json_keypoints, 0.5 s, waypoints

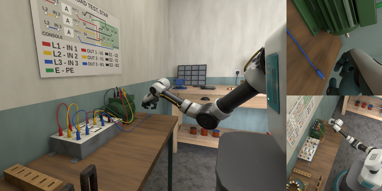R 623 -481 47, 9 -50 -86, 98 18 0, 7, tips 18 31 107, 18 63 108, 7 43 75, -10 41 66, -21 39 60. Base. Camera 176 367 306, 50 -85 -17, -86 -51 -2
{"arm": {"points": [612.1, -421.4, 150.5, 609.6, -483.4, 46.9, 636.2, -478.4, 46.8], "thumb": [17.7, 31.1, 106.7], "index": [18.0, 63.1, 108.0], "middle": [6.6, 43.2, 74.7], "ring": [-9.6, 40.6, 66.4], "little": [-21.1, 39.1, 59.6]}, "base": [0.0, 0.0, 0.000]}

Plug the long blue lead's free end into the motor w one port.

{"arm": {"points": [611.8, -418.4, 101.7, 609.3, -480.9, -1.7, 637.2, -475.7, -1.6], "thumb": [17.8, 30.3, 106.4], "index": [18.1, 63.3, 107.9], "middle": [6.6, 43.2, 74.8], "ring": [-9.7, 40.7, 66.5], "little": [-20.8, 39.0, 59.6]}, "base": [-0.1, -0.1, 0.000]}
